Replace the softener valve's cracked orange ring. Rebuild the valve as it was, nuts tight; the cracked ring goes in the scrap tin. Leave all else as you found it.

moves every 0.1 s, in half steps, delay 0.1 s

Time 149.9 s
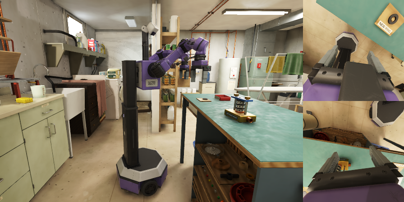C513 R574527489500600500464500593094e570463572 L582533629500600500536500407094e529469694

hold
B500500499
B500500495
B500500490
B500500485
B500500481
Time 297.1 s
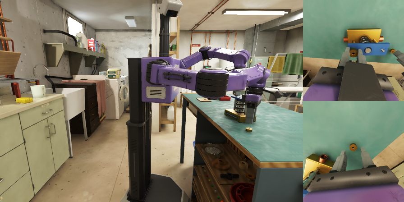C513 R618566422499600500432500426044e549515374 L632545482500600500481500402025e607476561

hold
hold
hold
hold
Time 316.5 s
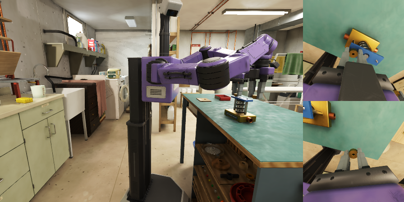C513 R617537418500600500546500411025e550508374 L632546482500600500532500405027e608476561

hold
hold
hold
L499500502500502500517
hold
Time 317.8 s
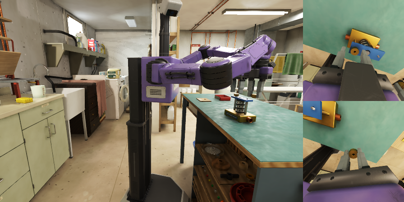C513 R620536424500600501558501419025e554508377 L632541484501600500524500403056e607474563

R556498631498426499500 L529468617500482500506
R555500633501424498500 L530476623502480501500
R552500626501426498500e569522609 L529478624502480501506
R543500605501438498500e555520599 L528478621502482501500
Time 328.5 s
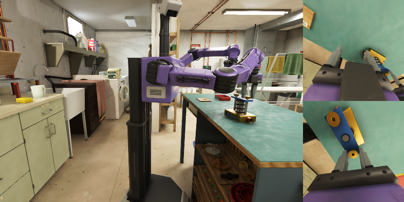C513 R635545458500600500599500486027e574516406 L642532525500600500544500410071e593477593

R501500498500562500500
R501500498500606500500e498464489
R501500498500638500500
R501500498500652500500e497456490
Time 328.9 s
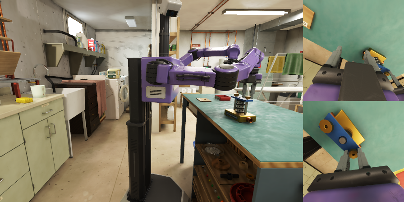C513 R634545458500600500587500451027e574513405 L642532525500600500544500410071e593477593

R501500498500656500500
R501500498500658500500e495450494
R501500498500658500500
R501500498500658500500e494450498
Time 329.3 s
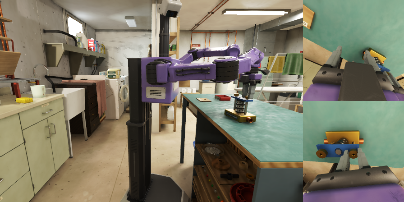C513 R634545458500600500517500401027e573505403 L642532525500600500544500410071e593477593

R501500498500658500500
R501500498500656500500e492452501
R501500498500656500500
R501500498500656500500e490450507
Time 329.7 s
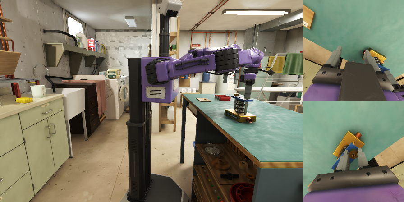C513 R634545458500600500434500425027e572497403 L642532525500600500544500410071e593477593

R501500498500658500500
R501500498500658500500e489452512
R501500498500656500500
R500500497500656500500e490452517
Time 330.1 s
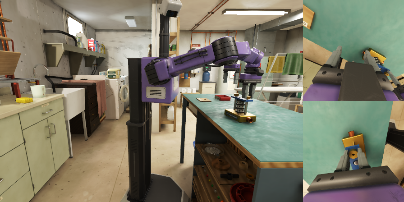C513 R635545458500600500400500506027e570488404 L642532525500600500544500410071e593477593

R500500497500656500500
R500500497500656500500e488452523
R500500497500656500500
R500500497500656500500e488454531
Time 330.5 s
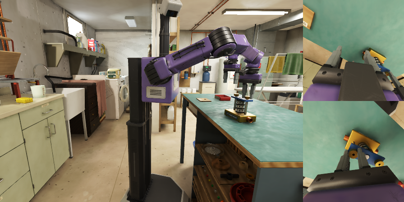C513 R635545458500600500442500581027e568480408 L642532525500600500544500410071e593477593

R500500497500656500500
R500500497500656500500e486456537
R500500497500656500500
R500500497500656500500e486460544
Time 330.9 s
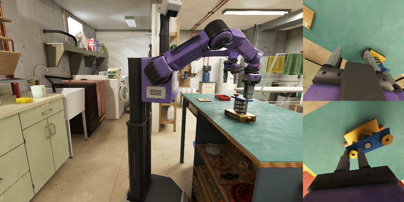C513 R635545458500600500527500596027e566472413 L642532525500600500544500410071e593477593

R500500497500656500500
R500500497500656500500e485466551
R500500497500656500500
R501500498499656502500e486472557
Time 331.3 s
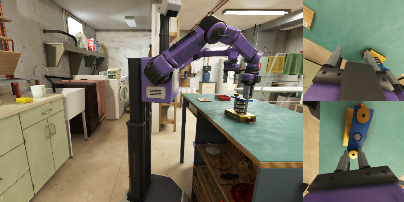C513 R635545458500600501592500539027e563465421 L642532525500600500544500410071e593477593

R501500498499654502500
R501500498499644502500
R501500498497602500500e491488540
R501500498497556500500
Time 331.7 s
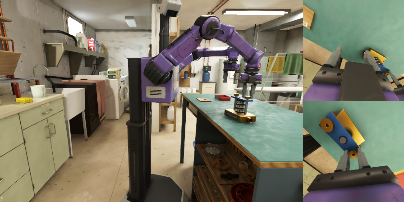C513 R634545458500600501590500456027e561461430 L642532525500600500544500410071e593477593

hold
hold
hold
hold
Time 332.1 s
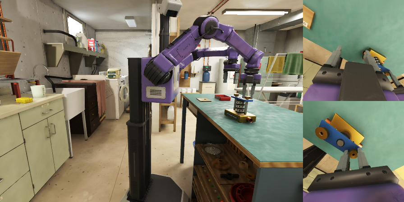C513 R634545458500600500581500442027e560460433 L642532525500600500544500410071e593477593

R501500498500492500510
R501500498500478500500
R500500500500436500500
R499500502500394500500
R497500500500362500500e511520447
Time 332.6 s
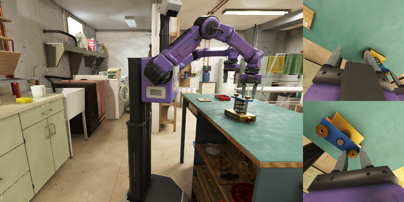C513 R635545458500600500588500452037e561461432 L642532525500600500544500410071e593477593

R498500499500348500500
R501500498500344500500
R501500498500344500500e516534443
R500500500500344500500
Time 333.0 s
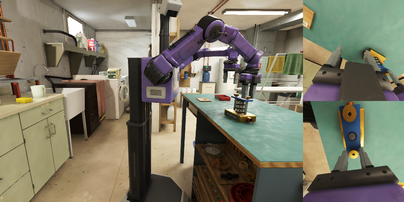C513 R635545458500600500595500532037e563464423 L642532525500600500544500410071e593477593

R500500500500346500500
R500500500500346500500e514544453
R500500500500344500500
R500500500502344501500
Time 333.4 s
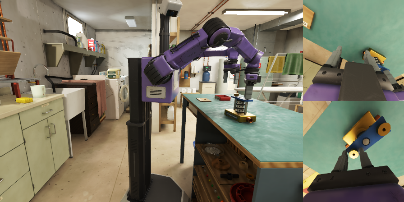C513 R635545458500600500535500594037e565470415 L642532525500600500544500410071e593477593

R500500500500344500500e514548463
R500500500500344500500
R500500500500344500500e512554467
R500500500500346500500
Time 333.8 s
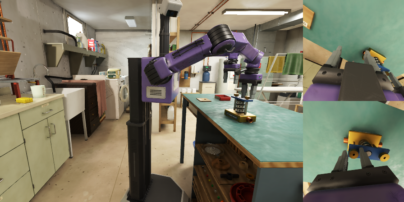C513 R635545458500600500458500591037e568478409 L642532525500600500544500410071e593477593

R500500500500346500500e510554475
R500500500500346500500
R500500500500344500500e510554483
R500500500500344500500
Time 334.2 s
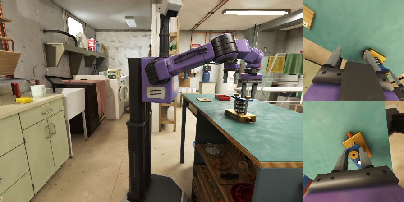C513 R635545458500600500401500513037e570487405 L642532525500600500544500410071e593477593

R500500500500344500500e510554490
R498500499500344500500
R500500500500344500500e510552497
R500500500500344500500
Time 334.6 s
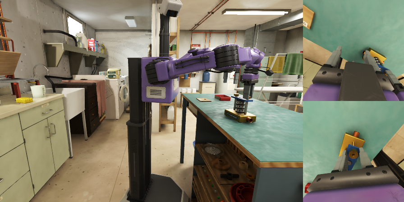C513 R635545458500600500428500431037e572495403 L642532525500600500544500410071e593477593

R500500500500344500500e506552499
R500500500500344500500
R500502500501344498500e508556506
R500500500500346500500
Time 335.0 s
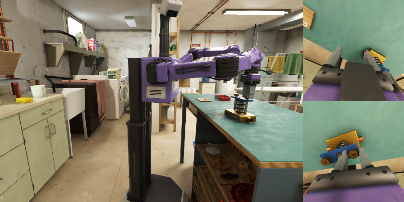C513 R635545458500600500509500400037e573503403 L642532525500600500544500410071e593477593

R498502499500346500500e506554509 Le502502501
R500500500500348500500
R500500500500356500500e504550515
R500500500500398500500
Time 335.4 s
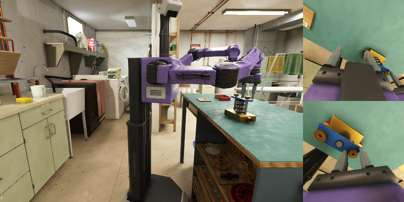C513 R635545458500600500583500444037e574512404 L642532525500600500544500410071e593477593

R500500500500446500463
R500500500500486500500
R500500500500516500500
R500500500500560500500
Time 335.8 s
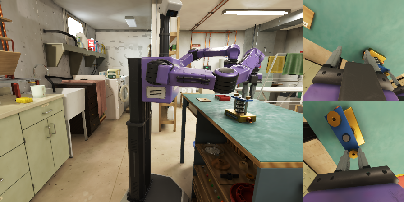C513 R635545458500600500599500485026e574516406 L642532525500600500544500410071e593477593

R500500500500606500500e497468488
R500500500500638500500
R501500498500652500500
R501500498500656500500e494448488
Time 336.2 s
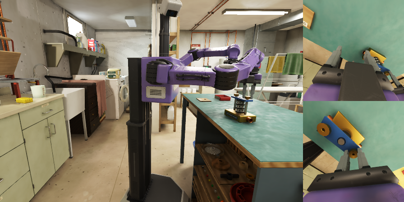C513 R634545458500600500581500442026e574512404 L642532525500600500544500410071e593477593

R501500498500656500500
R501500498500656500500e495452496
R501500498500656500500
R501500498499656502500e493452503
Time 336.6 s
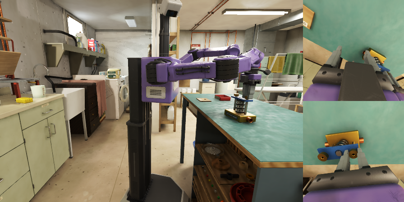C513 R634545458500600500506500400026e573503402 L642532525500600500544500410071e593477593

R501500498499656502500
R501500498500656500500e493450507
R500500497500656500500
R500500497500656500500e490452507
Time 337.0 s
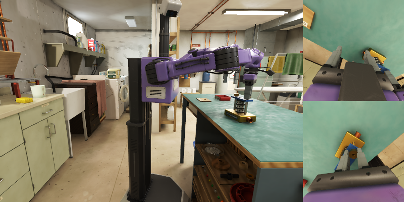C513 R635545458500600500426500433025e571495403 L642532525500600500544500410071e593477593

R500500497500656500500
R500500497500656500500e491454516
R500500497500656500500
R500500497500656500500e489452522
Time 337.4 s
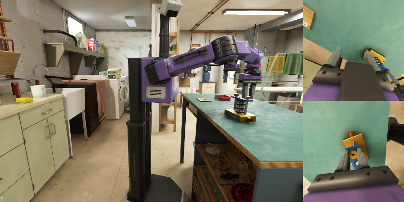C513 R635546458500600500401500516025e570486405 L642532525500600500544500410071e593477593

R500500497500656500500
R500500497500656500500e487452528
R500500497500656500500
R500500497500656500500e488456533
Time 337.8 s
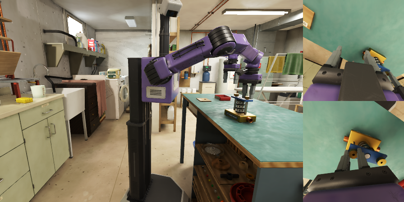C513 R635546458500600500451500587025e568478409 L642532525500600500544500410071e593477593

R500500497500656500500
R500500497500656500500
R500500497500656500500e485458546
R500500497500656500500
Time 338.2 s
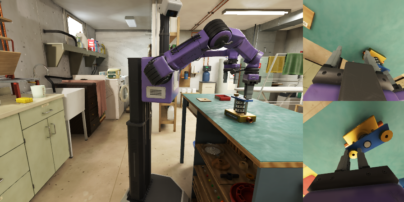C513 R635546458500600500538500593025e565470415 L642532525500600500544500410071e593477593

R500500497500656500500e485466548
R500500497500656500500
R500500497500656500500e486472554
R500500497500654500500
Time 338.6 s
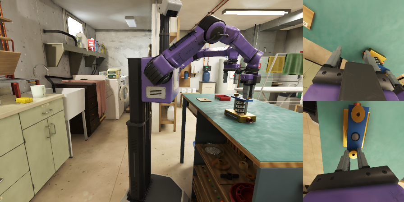C513 R635546458500600500592500539025e563464423 L642532525500600500544500410071e593477593

R500500497500644500500
R500500497500602500500
hold
hold
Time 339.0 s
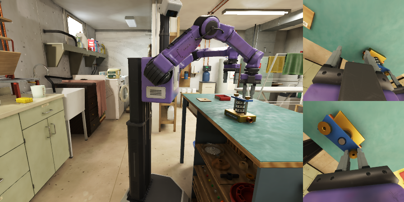C513 R635546458500600501586500449025e560460432 L642532525500600500544500410071e593477593

hold
hold
R500500497499492502512
R500500497499478502500
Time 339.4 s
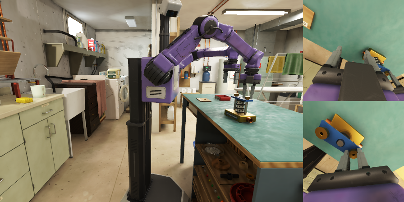C513 R635546458500600501582500442025e560460433 L642532525500600500544500410071e593477593

R498500499499438502500e508510471
R499500502500394500500
R499500502500362500500
R500500500500348500500e515526442
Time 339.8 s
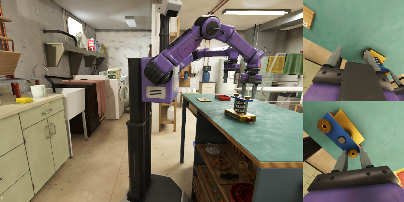C513 R635546458500600500594500467037e561461430 L642532525500600500544500410071e593477593

R500502500500346500500
R501500498500344500500e516536440
R500500500500344500500
R500500500500344500500
